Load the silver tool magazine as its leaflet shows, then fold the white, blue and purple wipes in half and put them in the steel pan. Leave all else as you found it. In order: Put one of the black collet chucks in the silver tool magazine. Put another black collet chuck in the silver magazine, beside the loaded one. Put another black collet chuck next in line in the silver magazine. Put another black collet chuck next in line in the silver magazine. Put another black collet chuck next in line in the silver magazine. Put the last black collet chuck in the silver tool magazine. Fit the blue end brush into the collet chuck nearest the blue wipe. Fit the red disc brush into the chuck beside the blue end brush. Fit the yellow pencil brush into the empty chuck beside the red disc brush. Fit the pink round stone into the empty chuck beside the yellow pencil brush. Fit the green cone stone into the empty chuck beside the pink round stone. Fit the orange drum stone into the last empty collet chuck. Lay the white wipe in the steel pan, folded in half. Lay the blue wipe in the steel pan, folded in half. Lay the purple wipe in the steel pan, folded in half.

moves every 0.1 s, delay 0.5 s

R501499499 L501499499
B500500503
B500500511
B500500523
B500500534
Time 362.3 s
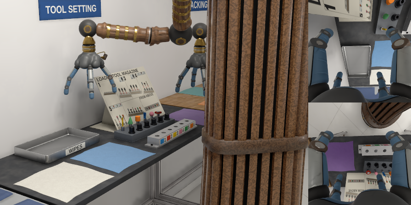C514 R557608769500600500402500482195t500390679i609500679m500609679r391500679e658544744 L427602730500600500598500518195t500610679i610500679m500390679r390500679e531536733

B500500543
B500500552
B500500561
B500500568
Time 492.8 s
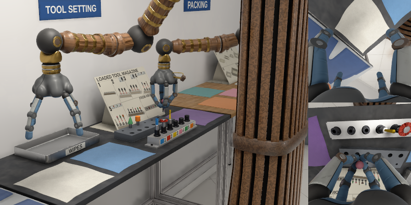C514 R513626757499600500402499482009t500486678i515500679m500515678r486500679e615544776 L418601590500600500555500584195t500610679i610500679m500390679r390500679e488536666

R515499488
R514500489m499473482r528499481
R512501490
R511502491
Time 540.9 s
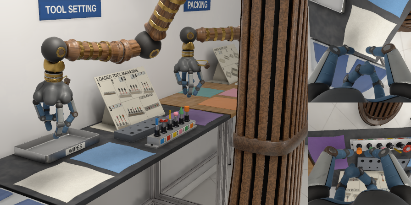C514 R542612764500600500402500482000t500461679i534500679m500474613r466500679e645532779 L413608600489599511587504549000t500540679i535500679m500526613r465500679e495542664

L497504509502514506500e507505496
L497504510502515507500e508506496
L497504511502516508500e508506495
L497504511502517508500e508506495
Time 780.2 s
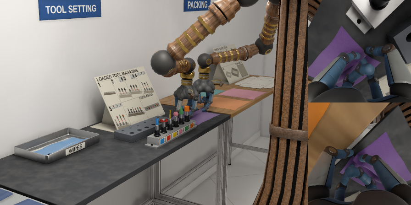C514 R570654842497600503446501416000t500460679i510500679m500474613r463500681e665567883 L542654799497600500446498416000t500540679i510500679m500526613r488500680e511565702

Rr506500500
Rr506500500
Rr506500500 Lr493500501
Rr506500500
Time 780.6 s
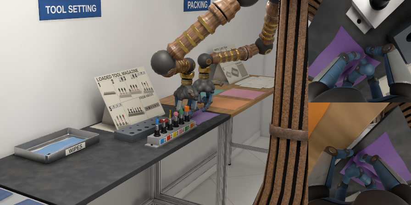C514 R570654842497600503446501416000t500460679i510500679m500474613r471500682e665567883 L542654799497600500446498416000t500540679i510500679m500526613r488500680e511565702

Rr506500499
Rr508500498 Lr499500499
Rr508500497
hold
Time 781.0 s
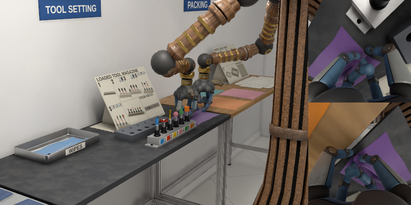C514 R570654842497600503446501416000t500461679i510500679m500474613r478500682e665567883 L542654799497600500446498416000t500540679i510500679m500526613r488500680e511565702

hold
Rr502500499
hold
hold
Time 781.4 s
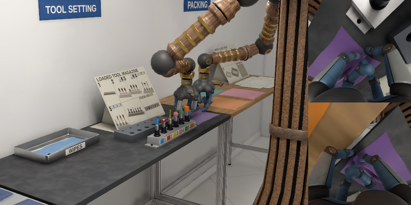C514 R570654842497600503446501416000t500461679i510500679m500474613r485500681e665567883 L542654799497600500446498416000t500540679i510500679m500526613r483500680e511565702

L501498499
R500499499 L501497499
L500497499
L500497499
R501498499 L500497499
L501497499
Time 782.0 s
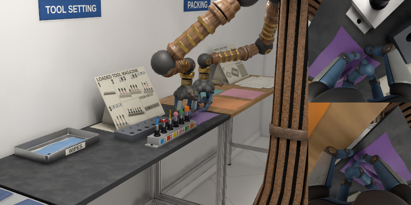C514 R570654842497600503446501416000t500461679i510500679m500474613r489500680e665567883 L542654799497600500446498416000t500540679i510500679m500526613r483500679e511565702

hold
hold
hold
Li493500495r511500495
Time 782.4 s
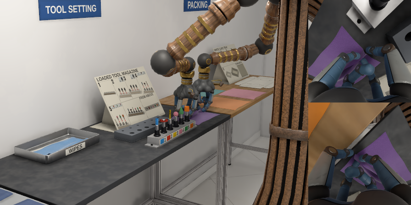C514 R570654842497600503446501416000t500461679i510500679m500474613r489500680e665567883 L542653799497600500446498416000t500540679i510500679m500526613r483500679e511565702

hold
Li493500495r511500495
Li493500495r511500495
hold
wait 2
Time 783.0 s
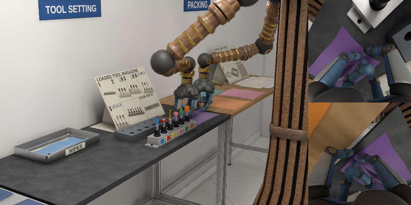C514 R570653842497600503446501416000t500461679i510500679m500474613r489500680e665567883 L542652799497600500446498416000t500540679i509500678m500526613r485500678e511565702

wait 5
Ri493500496r508500495
hold
Ri493500496
Ri493500496r508500495
hold
Lr509499495
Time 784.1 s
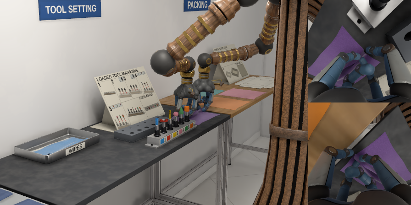C514 R570653842497600503446501416000t500461679i510500679m500474613r489500679e665567883 L542652799497600500446498416000t500540679i509500677m500526613r490501677e511565702

Ri493500496r509500495
hold
hold
hold
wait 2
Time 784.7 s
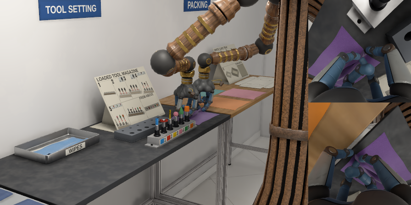C514 R570653842497600503446501416000t500461679i509500678m500474613r489500679e665567883 L542652799497600500446498416000t500540679i509499677m500526613r490501677e511565702

hold
hold
hold
hold
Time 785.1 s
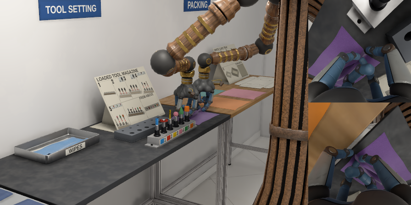C514 R570653842497600503446501416000t500461679i509500678m500474613r489500679e665567883 L542652799497600500446498416000t500540679i509499677m500526613r490500677e511565702

hold
hold
hold
hold
hold
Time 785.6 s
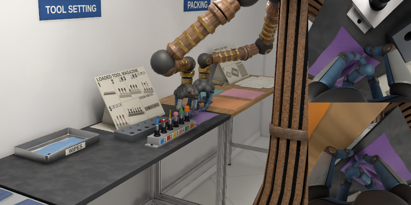C514 R570653842497600503446501416000t500461679i509500678m500474613r489500679e665567883 L542652799497600500446498416000t500540679i509499677m500526613r490500677e511565702

hold
hold
hold
hold
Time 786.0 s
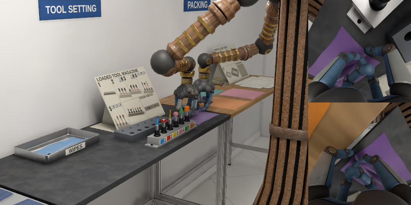C514 R570653842497600503446501416000t500461679i509500678m500474613r489500679e665567883 L542652799497600500446498416000t500540679i509499677m500526613r490500677e511565702

hold
hold
hold
hold
hold
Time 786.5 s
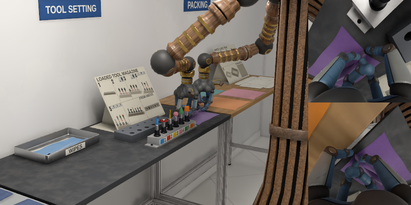C514 R570653842497600503446501416000t500461679i509500678m500474613r489500679e665567883 L542652799497600500446498416000t500540679i509499677m500526613r490500677e511565702

hold
hold
hold
hold
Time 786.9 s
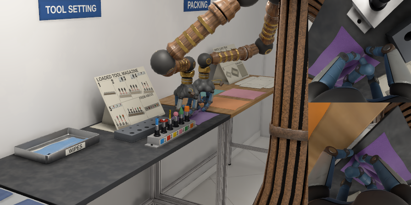C514 R570653842497600503446501416000t500461679i509500678m500474613r489500679e665567883 L542652799497600500446498416000t500540679i509499677m500526613r490500677e511565702

hold
hold
hold
hold
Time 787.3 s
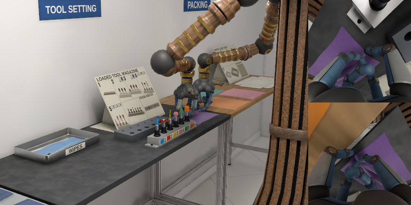C514 R570653842497600503446501416000t500461679i509500678m500474613r489500679e665567883 L542652799497600500446498416000t500540679i509499677m500526613r490501677e511565702

hold
hold
hold
hold
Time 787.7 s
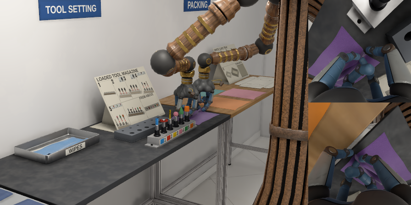C514 R570653842497600503446501416000t500461679i509500678m500474613r489500679e665567883 L542652799497600500446498416000t500540679i509499677m500526613r490501677e511565702

R500497499 L500497499
R500495499 L500495499
R501493499 L500493498
R501492499 L500492498
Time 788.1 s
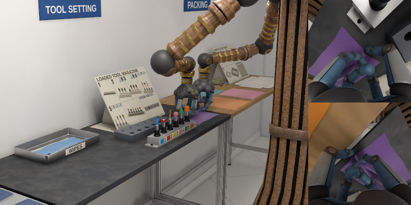C514 R570653842497600503446501416000t500461679i509500678m500474613r489500679e665567883 L542652799497600500446498416000t500540679i509499677m500526613r490500678e511565702

R500491499 L501491499
R500489499 L501490499
R501488499 L501489499
R501488499 L500488499
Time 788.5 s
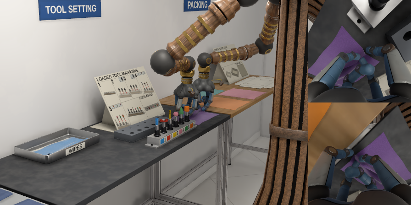C514 R570653842497600503446501416000t500461679i509500678m500474613r489500679e665567883 L542652799497600500446498416000t500540679i509499677m500526613r490501678e511565702

R500488499 L501488499
R500488499 L501488499
R501488499 L500488499
R501487499 L500488499
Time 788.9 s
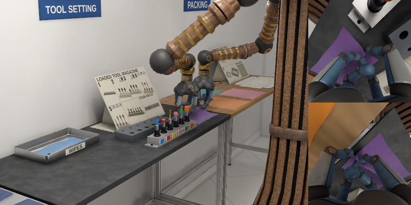C514 R570649842497600503446501416000t500461679i509500678m500474613r489500679e665566884 L542648799497600500446498416000t500540679i509499677m500526613r490501678e510564702

R500488499 L501488499
R500489499 L501489499
R501491499 L500491499
R501491499 L500492499
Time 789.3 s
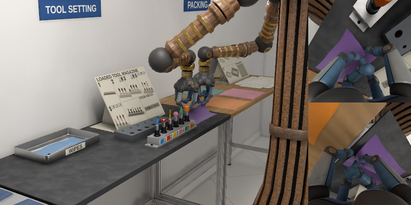C514 R570643842497600503446501416000t500461679i509500678m500474613r489500679e665564886 L542642799497600500446498416000t500540679i509499677m500526613r490501678e509562702

R500493499 L500493499
R500495498r509500495 L501494499
R501497498
R501498499
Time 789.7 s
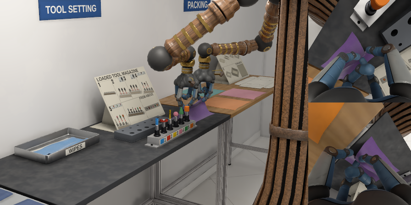C514 R570638842497600503446501416000t500461679i509500678m500474613r489500679e665563887 L542637799497600500446498416000t500540679i509499677m500526613r490500678e508561702

hold
hold
hold
hold
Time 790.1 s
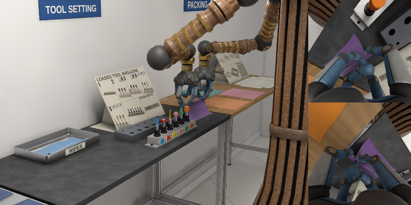C514 R570636842497600503446501416000t500461679i509500678m500474613r489500679e664563887 L542635799497600500446498416000t500540679i509499677m500526613r490500678e507560702

hold
hold
hold
hold
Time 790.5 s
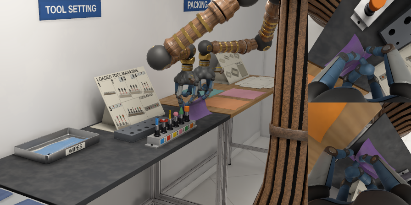C514 R570636842497600503446501416000t500461679i509500678m500474613r489500679e664563887 L542635799497600500446498416000t500540679i509499677m500526613r489500678e507560702

hold
hold
hold
hold
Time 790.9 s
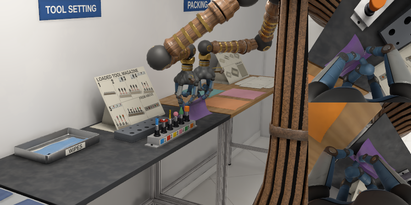C514 R570636842497600503446501416000t500461679i509500678m500474613r489500679e664563887 L542635799497600500446498416000t500540679i509499677m500526613r489500678e507560702

hold
hold
hold
hold
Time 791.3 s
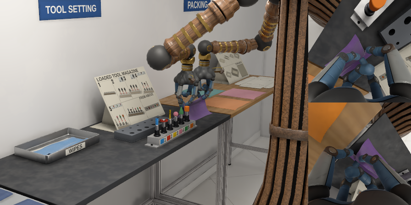C514 R570636842497600503446501416000t500461679i509500678m500474613r489500679e664563887 L542635799497600500446498416000t500540679i509499677m500526613r489500678e507560702

hold
hold
hold
hold
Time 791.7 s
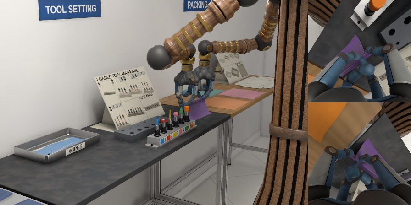C514 R570636842497600503446501416000t500461679i509500678m500474613r489500679e664563887 L542635799497600500446498416000t500540679i509499677m500526613r490500678e507560702

hold
hold
hold
hold
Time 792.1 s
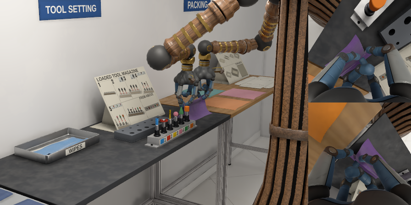C514 R570636842497600503446501416000t500461679i509500678m500474613r490500679e664563887 L542635799497600500446498416000t500540679i509499677m500526613r490500678e507560702

hold
hold
hold
hold
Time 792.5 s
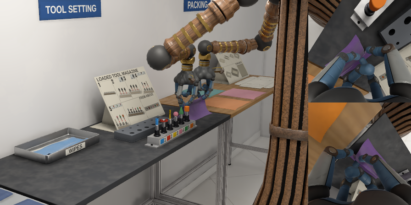C514 R570636842497600503446501416000t500461679i509500678m500474613r490500679e664563887 L542635799497600500446498416000t500540679i509499677m500526613r490500678e507560702

R500496499 L500496499e497495502
R500492499 L500492499
R500489499 L500489499
R501487499500500499500 L500487499
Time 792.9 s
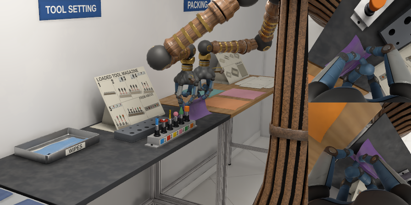C514 R570636842497600503446501416000t500461679i509500678m500474613r490500678e664563887 L542635799497600500446498416000t500540679i509499677m500526613r490500678e507560702

R500484499 L500484499
R500482499 L500483499
R499481500 L499482499500500499500
R499480499499500500500 L499480500
